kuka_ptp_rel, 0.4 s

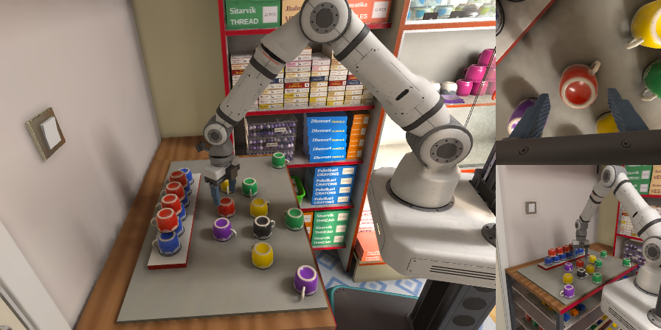R joints -2 42 101 0 37 24, 607 19 886, 0 0 -100, -38 -92 0, 68. Torso joints 539. Base. Camera 366 706 1441, 20 -83 -53, -98 -21 -4

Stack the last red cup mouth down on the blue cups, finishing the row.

PTP_REL {A1 -0.02, A2 2.58, A3 -0.07, A4 0.00, A5 -2.51, A6 0.02}
